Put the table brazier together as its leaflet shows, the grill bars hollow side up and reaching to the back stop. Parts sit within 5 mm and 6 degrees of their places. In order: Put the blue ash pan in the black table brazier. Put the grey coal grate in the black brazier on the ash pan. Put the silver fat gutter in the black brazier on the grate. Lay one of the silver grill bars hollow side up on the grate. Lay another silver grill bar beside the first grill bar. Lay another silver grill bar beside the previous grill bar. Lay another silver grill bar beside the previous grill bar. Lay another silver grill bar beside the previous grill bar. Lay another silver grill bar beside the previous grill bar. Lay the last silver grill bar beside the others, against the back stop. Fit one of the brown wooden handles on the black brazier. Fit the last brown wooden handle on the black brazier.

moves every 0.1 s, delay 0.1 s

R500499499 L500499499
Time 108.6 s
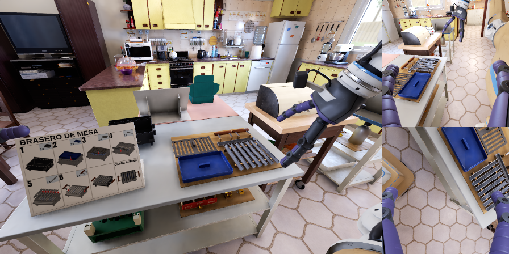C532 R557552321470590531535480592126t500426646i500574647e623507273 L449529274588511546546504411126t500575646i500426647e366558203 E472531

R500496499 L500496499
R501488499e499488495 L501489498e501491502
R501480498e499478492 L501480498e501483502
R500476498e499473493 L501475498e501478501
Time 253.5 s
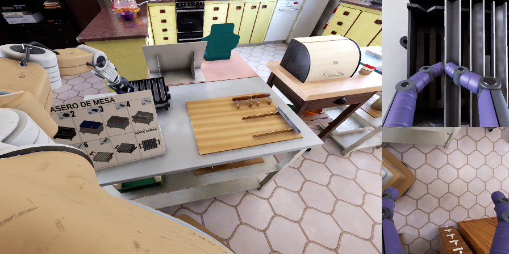C549 R611545224514590541597480512126t500426646i500574647e595498142 L412623421499585553595484527000t500507644i500492646e406543333 E534549

hold
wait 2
L499498499t500504500i500498499
L498496498t500505500
L498490498i500497499
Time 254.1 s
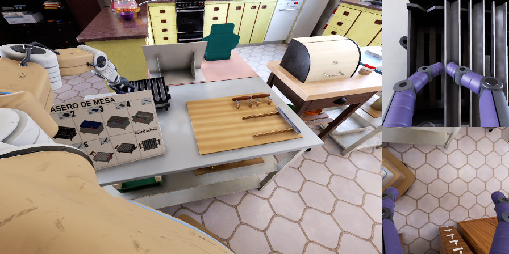C549 R611545224514590541597480512126t500426646i500574647e595498142 L412623421499585553595484527001t500509644i500491646e406543333 E534549

L500482498t500504501i500499500
L500474498t500501501i500497501
L504469499t500500502i500500501
R500499498 L518473502499499500500t500499502i500500501
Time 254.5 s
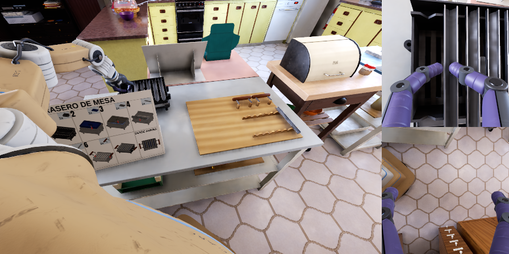C549 R611545224514590541597480512126t500426646i500574647e595498141 L412617421499585553595484527008t500514644i500489645e404541332 E534549

L534482505499498499500t500502501
L548491506499498499500t500495498i500509497
L554498504498498499500t500499500i500501500
L554501500498498498500t500494498i500506497
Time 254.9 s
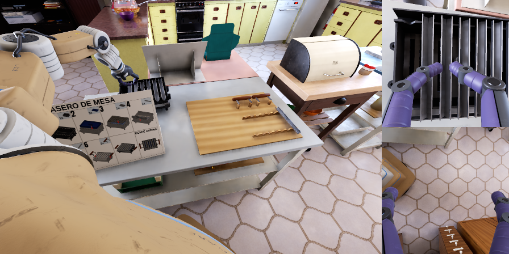C549 R611545224514590541597480512126t500426646i500574647e595498142 L427610423499586552594483529002t500511645i500492645e414538337 E534549

L554501496499498498500t500501501i500496501
L556502493499498498500t500501501
L554502490498497499500i500496502
L554501488499498498500
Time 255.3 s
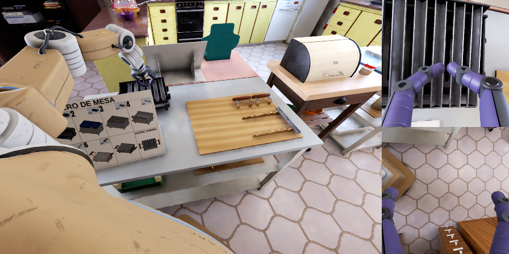C549 R610545224514590541597479512126t500426646i500574647e594498141 L446611423500587550593481532003t500511646i500491645e422538340 E534549

L555501485499498498500
L552502482498498499500
L551502481498498499500
L550506479499498498500
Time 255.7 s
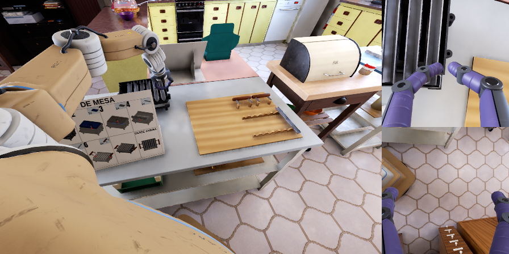C549 R610545224514590541597480512126t500426646i500574647e594498141 L469612417500588548591480536006t500512646i500489646e435539343 E534549

L548511478
L545518476499499499500
L544522475498499499500
L543523474499498499500
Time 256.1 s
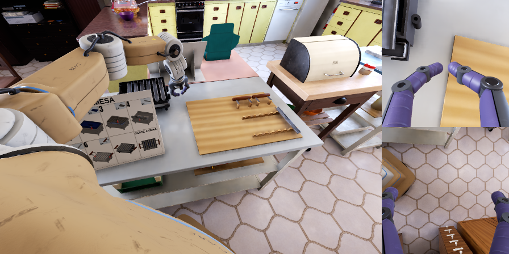C549 R610545224514590541597480512126t500426646i500574647e594498141 L489617408500588547590479538006t500512646i500489646e448542343 E534549

L542522474499498499500
L542522472499499498500
L541521472499499498500
L535519474
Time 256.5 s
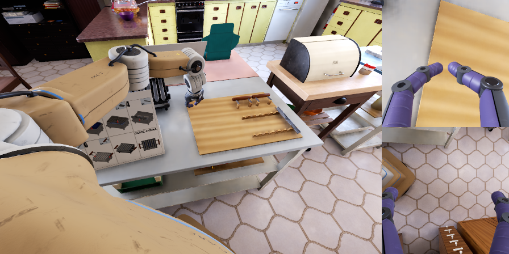C549 R610545224514590541597480512126t500426646i500574647e594498141 L507627398501589545589479541006t500512646i500489646e462548340 E534549

L531517476499499499500
L523512482
L516507487
L507503493
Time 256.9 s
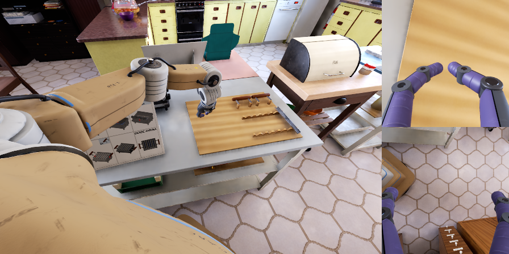C549 R610545224514590541597480512126t500426646i500574647e594498141 L520634388501590544588478542006t500512646i500489646e473553335 E534549

hold
hold
hold
hold
hold
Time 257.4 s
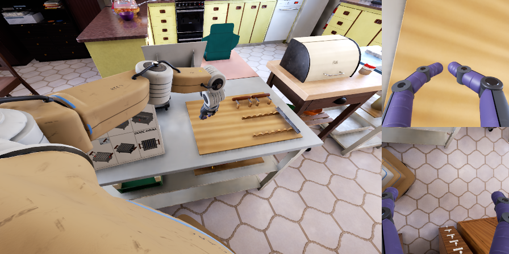C549 R610545224514590541597480512126t500426646i500574647e594498141 L522636387501590544588478542006t500512646i500489646e476553334 E534549

L497499500
L496499500
hold
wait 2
B502498498
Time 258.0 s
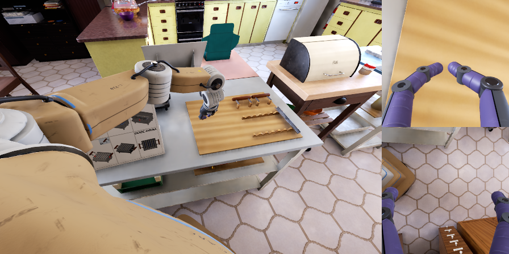C549 R610545224514590541597480512126t500426646i500574647e594498141 L522636387501590544588478542006t500512646i500489646e475553335 E534549

B510491493
B520481485
B529472478
L503499499 B535466474
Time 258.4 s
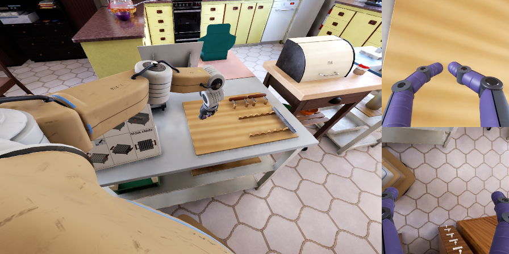C549 R611545224515590541597479511126t500426646i500574647e597498142 L523636387502590544588477542006t500512646i500489646e481553335 E534549

B538464472
B537465473
B532469476
B525477482
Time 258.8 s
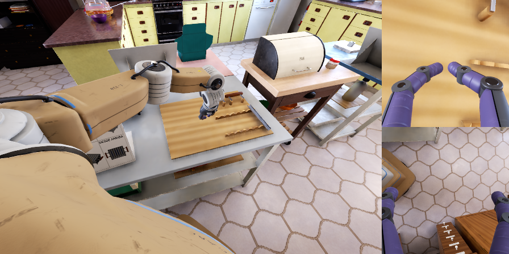C549 R610545224514590541597480512126t500426646i500574647e593498141 L521636387501590544588478542006t500512646i500489646e474553334 E534549

B514488490
B508494494
B511493493
B520488488
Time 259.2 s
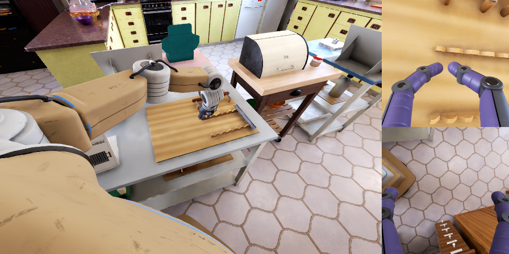C549 R609545224514590541597480512126t500426646i500574647e592498141 L520636387501590544588478542006t500512646i500489646e473553335 E534549

B529482483
B536478479
B540476477
B541475476
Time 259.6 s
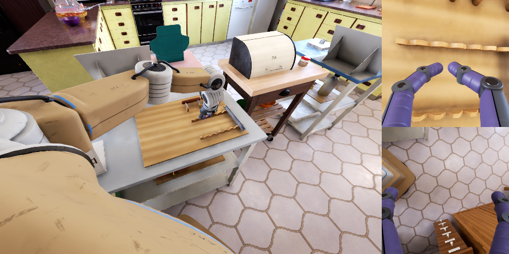C549 R611545224514590541597480512126t500426646i500574647e594498142 L522636387502590544588478542006t500512646i500489646e475553335 E534549

B538477477
B532481481
B524486486
B514491492
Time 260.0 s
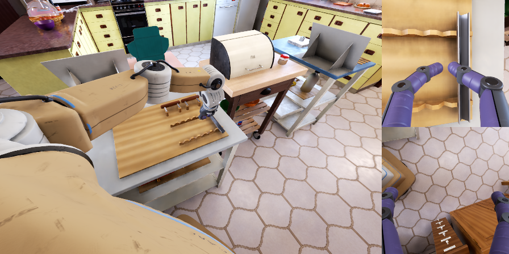C549 R610545224514590541597480512126t500426646i500574647e593498141 L521636387501590544588478542006t500512646i500489646e473553334 E534549

hold
hold
hold
hold
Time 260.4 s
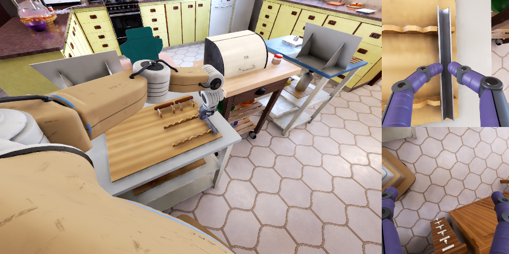C549 R610545223514590541597479512126t500426646i500574647e593498141 L521635387501590544588478542006t500512646i500489646e474553335 E534549

hold
hold
hold
hold
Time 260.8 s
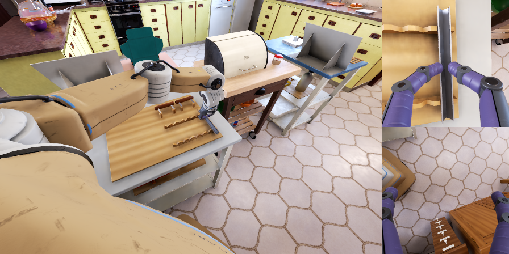C549 R610545224514590541597480512126t500426646i500574647e594498141 L522636387501590544588478542006t500512646i500489646e475553335 E534549

hold
hold
L498504499
L498509498
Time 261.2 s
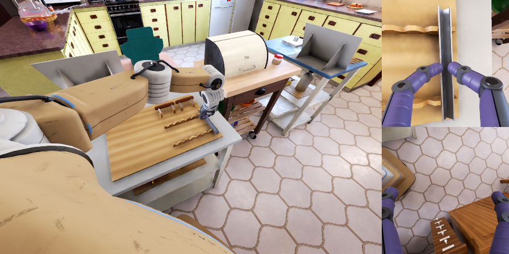C549 R610545224514590541597480512126t500426646i500574647e594498141 L522636387501590544588478542006t500512646i500489646e475553335 E534549

L497514498
L498516498
L498514499
L498510499
